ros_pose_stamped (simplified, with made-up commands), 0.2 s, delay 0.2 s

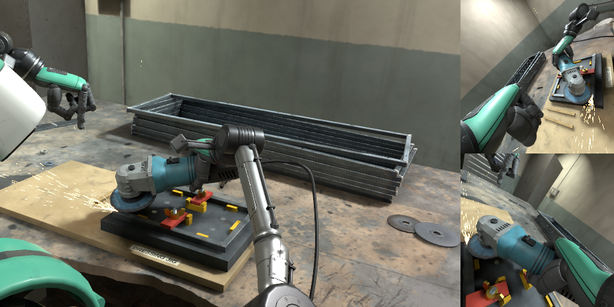R 657 29 116, 11 32 -94, 54 77 33, 20, tips 23 29 122, 20 71 124, 4 58 122, -12 64 120, -26 68 109. L 560 278 205, 19 -14 -97, -79 56 -24, 0, tips 21 -44 80, 18 -45 124, 6 -44 74, -10 -40 66, -23 -38 60. Base. Camera 6 -509 500, 77 53 -35, 59 -80 7
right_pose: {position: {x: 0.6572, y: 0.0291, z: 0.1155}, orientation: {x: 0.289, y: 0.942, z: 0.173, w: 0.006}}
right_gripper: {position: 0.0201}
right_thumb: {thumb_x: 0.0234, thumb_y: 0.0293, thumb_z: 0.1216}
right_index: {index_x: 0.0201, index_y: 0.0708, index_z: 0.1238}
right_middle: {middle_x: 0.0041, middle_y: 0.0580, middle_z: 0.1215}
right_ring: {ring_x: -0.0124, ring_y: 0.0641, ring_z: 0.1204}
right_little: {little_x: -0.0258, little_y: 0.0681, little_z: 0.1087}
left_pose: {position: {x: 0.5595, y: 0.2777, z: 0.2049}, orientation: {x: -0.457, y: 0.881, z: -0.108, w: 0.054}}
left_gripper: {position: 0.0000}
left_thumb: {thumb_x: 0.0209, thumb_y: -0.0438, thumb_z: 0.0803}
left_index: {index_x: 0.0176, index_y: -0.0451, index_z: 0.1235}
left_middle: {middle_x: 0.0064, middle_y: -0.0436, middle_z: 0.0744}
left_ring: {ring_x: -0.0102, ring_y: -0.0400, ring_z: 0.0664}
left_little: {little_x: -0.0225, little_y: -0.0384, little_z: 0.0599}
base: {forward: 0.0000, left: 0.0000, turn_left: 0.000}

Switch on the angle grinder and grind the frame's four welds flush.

right_pose: {position: {x: 0.6527, y: 0.0304, z: 0.1198}, orientation: {x: 0.288, y: 0.941, z: 0.176, w: 0.009}}
right_gripper: {position: 0.0054}
right_thumb: {thumb_x: 0.0216, thumb_y: 0.0622, thumb_z: 0.1076}
right_index: {index_x: 0.0209, index_y: 0.0500, index_z: 0.1187}
right_middle: {middle_x: 0.0042, middle_y: 0.0585, middle_z: 0.1212}
right_ring: {ring_x: -0.0124, ring_y: 0.0639, ring_z: 0.1204}
right_little: {little_x: -0.0252, little_y: 0.0667, little_z: 0.1087}
left_pose: {position: {x: 0.5586, y: 0.2777, z: 0.2057}, orientation: {x: -0.457, y: 0.881, z: -0.108, w: 0.054}}
left_thumb: {thumb_x: 0.0210, thumb_y: -0.0443, thumb_z: 0.0799}
left_index: {index_x: 0.0169, index_y: -0.0468, index_z: 0.1239}
left_middle: {middle_x: 0.0064, middle_y: -0.0437, middle_z: 0.0743}
left_ring: {ring_x: -0.0103, ring_y: -0.0395, ring_z: 0.0668}
left_little: {little_x: -0.0225, little_y: -0.0385, little_z: 0.0598}
